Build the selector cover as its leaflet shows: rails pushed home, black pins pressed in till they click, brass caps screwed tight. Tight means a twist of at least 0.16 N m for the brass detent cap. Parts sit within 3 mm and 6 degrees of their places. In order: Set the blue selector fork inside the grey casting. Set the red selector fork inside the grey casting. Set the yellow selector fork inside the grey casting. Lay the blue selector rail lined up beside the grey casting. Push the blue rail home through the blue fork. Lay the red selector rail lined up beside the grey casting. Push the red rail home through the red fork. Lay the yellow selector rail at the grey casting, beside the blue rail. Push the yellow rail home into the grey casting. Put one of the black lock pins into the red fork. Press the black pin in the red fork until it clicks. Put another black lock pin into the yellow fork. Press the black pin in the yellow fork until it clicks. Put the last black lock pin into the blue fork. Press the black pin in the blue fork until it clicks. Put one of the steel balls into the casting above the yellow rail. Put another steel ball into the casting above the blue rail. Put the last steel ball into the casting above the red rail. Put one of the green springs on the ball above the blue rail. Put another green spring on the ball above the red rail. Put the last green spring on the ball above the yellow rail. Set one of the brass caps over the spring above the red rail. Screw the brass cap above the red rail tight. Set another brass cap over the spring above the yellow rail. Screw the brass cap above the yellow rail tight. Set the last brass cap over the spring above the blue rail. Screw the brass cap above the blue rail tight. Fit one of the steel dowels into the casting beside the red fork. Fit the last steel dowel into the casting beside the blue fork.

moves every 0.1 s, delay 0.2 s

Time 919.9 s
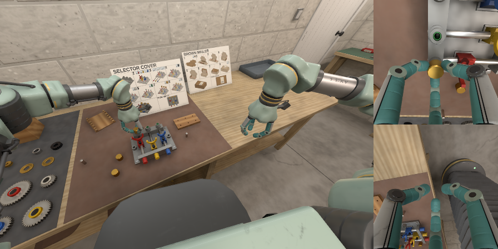C547 R565599333500600500473500404024t500480647i517510647m483510647e626546298 L435623356501600499585499447022t500519646i516488646m486488645e398544300 E488546

Lt500496498i496500499m488503506
Lt500505501i504484505m477494514
Lt500507501i507483505m476494513
Lt500507501i506487503m477494511
Lt500505500i506493501m475494510
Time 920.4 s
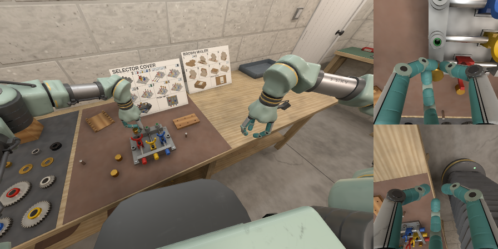C547 R565599333500600500473500404024t500480647i517510647m483510647e625545298 L436623357501600500584500446015t500517645i514500643m509487634e397544299 E488546

Lt500504500m469499511
Lt500504501m474501507
Lt500502501i502500501m489504503
Lm499503500
L499495499i501500500m504503499
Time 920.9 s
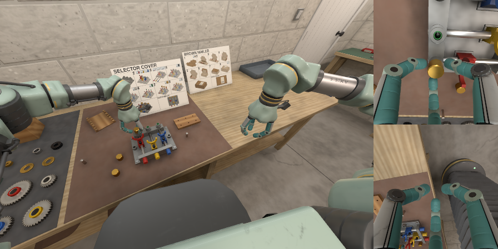C547 R565599333500600500473500404024t500480647i517510647m483510647e627545298 L435623356501600499585499447038t500526646i522486646m477483647e398544300 E488546

L499485498
L498473497500495500500t500502500i502499500m500500499
L498464494500482500500m499499500
L496465488500467500500m499499500
L493477475500454500500
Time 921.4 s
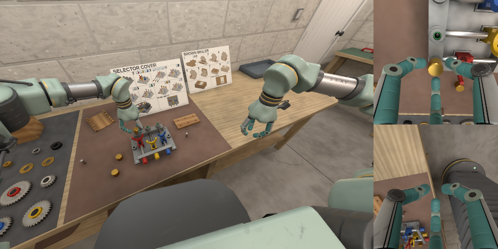C547 R565599333500600500473500404024t500480647i517510647m483510647e626546298 L435620356500600499585499448039t500527647i523486646m476486647e398542299 E488546

L490490463500447500500
L487500454500444501500
L486503451500443501500
L486504450500443500500
L487504451500443500500
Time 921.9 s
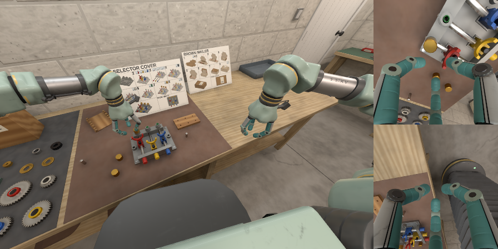C547 R565599333500600500473500404024t500480647i517510647m483510647e626546298 L432612347500600500600500503041t500529647i525485647m475485647e389537292 E488546

L488505451500443500500
L487505451499443500500
L487505451499442500500
L487505452500442500500
L488508454500443500500
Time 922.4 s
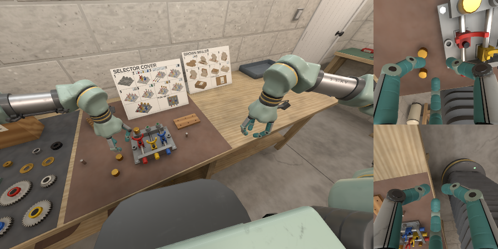C547 R565599333500600500473500404024t500480647i517510647m483510647e626546298 L427614327500600500568500573041t500529647i525485647m475485647e376540280 E488546

L489512459500443501500
L491520468499444500500
L494525477499447500500
L497526487500456500500
L499521493500468500500
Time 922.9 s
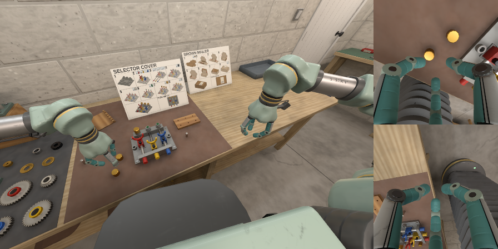C547 R565599333500600500473500404024t500480647i517510647m483510647e626546298 L423618310500600500496500600041t500529647i525485647m475485647e367547268 E488546

L499513497500481500500
hold
hold
hold
hold
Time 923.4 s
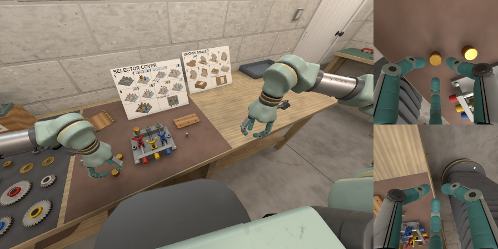C547 R565599333500600500473500404024t500480647i517510647m483510647e626546298 L422626307500600500454500589041t500529647i525485647m475485647e366555266 E488546

hold
hold
L501499499
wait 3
L500507499
L500514499
L500521499
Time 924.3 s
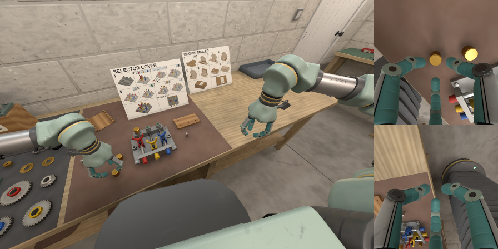C547 R565599333500600500473500404024t500480647i517510647m483510647e626546298 L422627307500600500453500588041t500529647i525485647m475485647e366555266 E488546

L500522498
L500520498
L500516499e503507504
L500510499
hold
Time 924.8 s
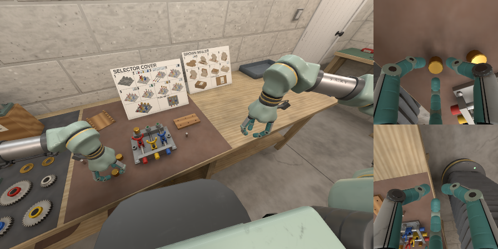C547 R565599333500600500473500404024t500480647i517510647m483510647e626546298 L422635307500600500453501588041t500529647i525485647m475485647e366559267 E488546

hold
Lt500496500i496502500m503502500
Lt500495500i496503500m504503500
Lt500495500i495503500m504503500
Lt500495500i495503500m504503500
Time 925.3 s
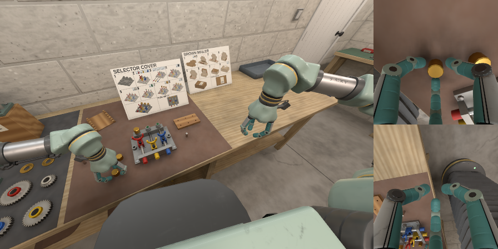C547 R565599333500600500473500404024t500480647i517510647m483510647e626546298 L422637307500600500453500588038t500527647i523486647m476486647e366560267 E488546

Lt500495500i495503500m504502500
Lt500495500i495503500m504502500
Lt500500499i500500499m505502500
Lt500496498i494504497m505502498
Lt500487494i484510491m514508492
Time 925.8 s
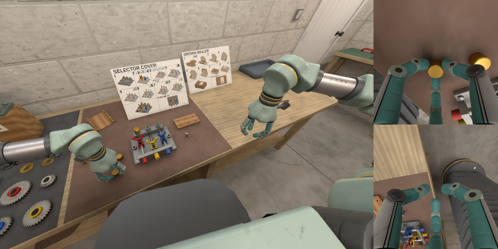C547 R565599333500600500473500404024t500480647i517510647m483510647e626546298 L422637307500600500453500588026t500521647i518489648m481489647e366560268 E488546

Lt500483493i479512488m518511489
hold
hold
L500488499500498501500
L501478500500494501500i481512489
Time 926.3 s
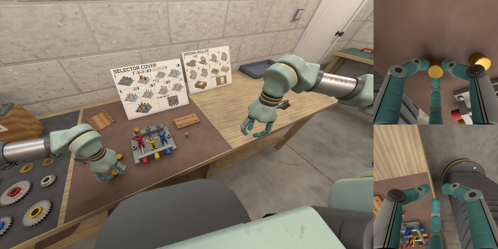C547 R565599333500600500473500404024t500480647i517510647m483510647e626546298 L422637307500600500453500588023t500520646i517490646m483490646e366560267 E488546

L506469509501482500500
L513466518501469500500
L522468532500457500500t500483492i478513487m520512488
L529471542500451500500t500481490i476515485m522513486
L534475549500448500500t500479489i474516483m524514484
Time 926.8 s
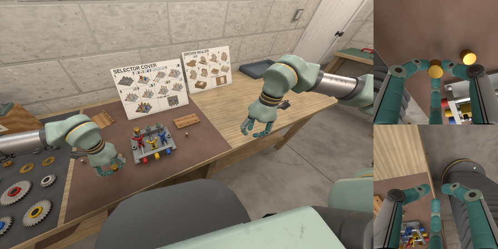C547 R565599333500600500473500404024t500480647i517510647m483510647e626546298 L424628311500600500436500576023t500520646i517490646m483490646e367557269 E488546

L536476551500447500500
L536476552500447500500
L535476552501447500500
L533477553501447500500
L529480554501447500500
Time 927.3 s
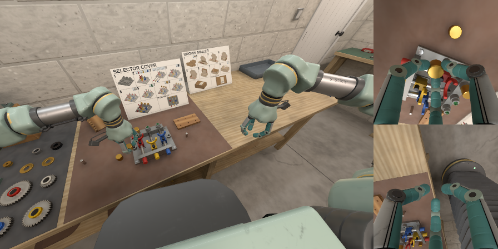C547 R565599333500600500473500404024t500480647i517510647m483510647e626546298 L438618330500600499401500515022t500519646i517490646m484491646e380556286 E488546

L521485557501447500500
L514491558501448500500
L506500553501451500500
L502507543501456500500
L499515527501468500500
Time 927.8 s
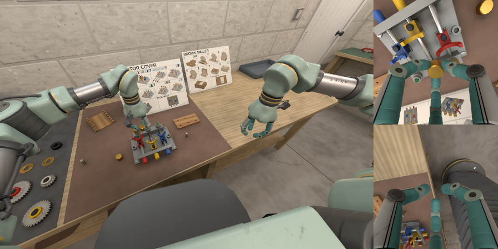C547 R565599333500600500473500404024t500480647i517510647m483510647e626546298 L447612353500600499417499444022t500519646i517490646m484491646e398555300 E488546

L499519512501481500500
L499515503
hold
hold
hold
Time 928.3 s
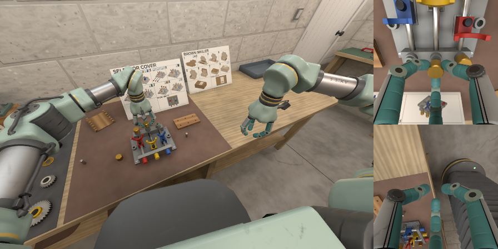C547 R565599333500600500473500404024t500480647i517510647m483510647e626545298 L448618363500600500442500419022t500519646i517490646m484491646e407560305 E488546

hold
L499501498500500500500
L499502497
L499504497
L500504498
L500505498
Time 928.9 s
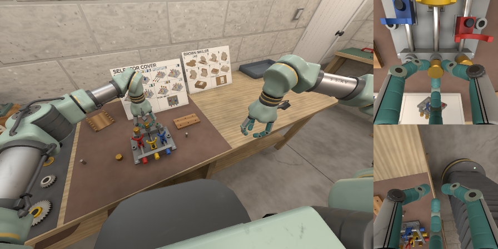C547 R565599333500600500473500404024t500480647i517510647m483510647e626545298 L448619363500600500442500418022t500519646i517490646m484491646e407561305 E488546

L500504499
L499503498
L499502499
L499501498
L499501498
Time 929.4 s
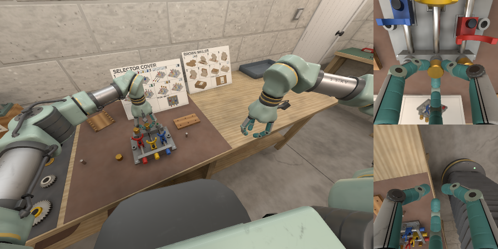C547 R565599333500600500473500404024t500480647i517510647m483510647e626545298 L448621362500600500442500419022t500519646i517490646m484491646e407563305 E488546

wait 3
L500499498
hold
hold
L500499499500523500500t500476487i472519480m528516480
L500499499500547500500t500475486i471519479m528517479
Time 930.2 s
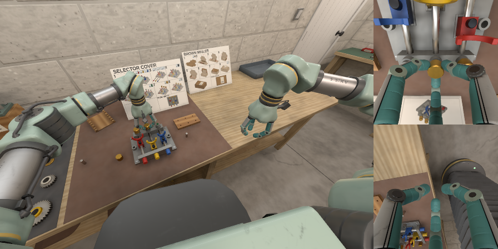C547 R565599333500600500473500404024t500480647i517510647m483510647e626545298 L448622362500600500442500418022t500519646i517490646m483491646e407563305 E488546

L500499499500567500500m529517479
L500499499500573500500
L500499499500575500500
L500499499500576500500
L500499499499576499500
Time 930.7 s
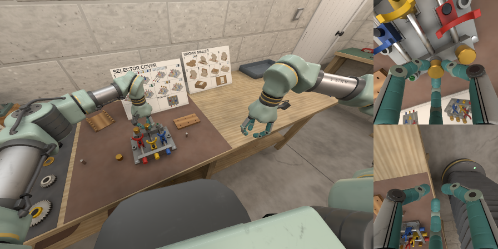C547 R565599333500600500473500404024t500480647i517510647m483510647e626546298 L448622363499600500407499464022t500519646i516490646m483491646e407560305 E488546

L500499499499576499500
L500499499500576500500
L500499499500576500500
L500499499500576500500
L500499499500576499500
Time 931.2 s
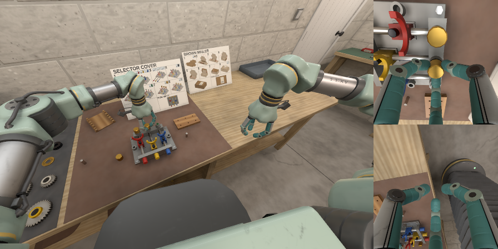C547 R565599333500600500473500404024t500480647i517510647m483510647e626546298 L448622363500600499423500563022t500519646i517490646m484491646e407555305 E488546

L500499499500576499500
L500499499500576499500
L501499499500576500500
L501499499500576500500
L501499499500576500500
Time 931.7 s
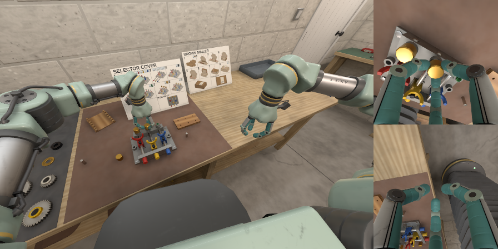C547 R565599333500600500473500404024t500480647i517510647m483510647e626546298 L448622363500600500506500600022t500519646i517490646m484491646e408551306 E488546

L501499499500576499500
L501499499500576499500
L500499499500576499500
L501499499500576500500
L501499499500576500500
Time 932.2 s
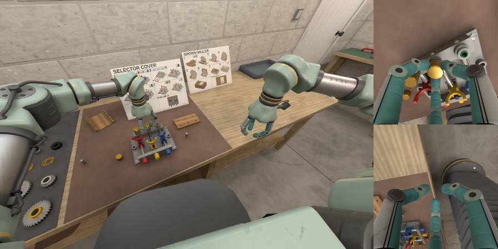C547 R565599333500600500473500404024t500480647i517510647m483510647e626546298 L448622362499600500590500544022t500519646i517490646m484491646e408547306 E488546

L501499499500576500500
L500499499499576500500t500481491i478516486m523513486
L500499499499576500500t500493497i492506496m509505496
L500499499499572500500t500501500i501500500m500499500
L500499499500553499500t500502500i502499500m499499500
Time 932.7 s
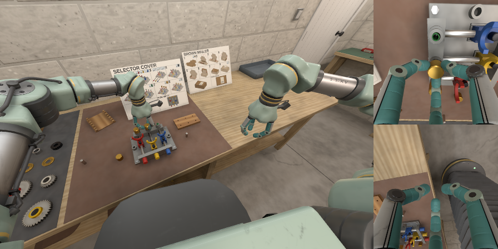C547 R565599333500600500473500404024t500480647i517510647m483510647e626546298 L448622362500600500583500444022t500519646i516490646m483491646e409545306 E488546

L500499499500530499500t500503500i503499500m499498500
Lt500503500i504498500m498498500
L499499498t500503499m499498499
Lt500501500i502499500m499499499
Lt500501500i502499500m499499500
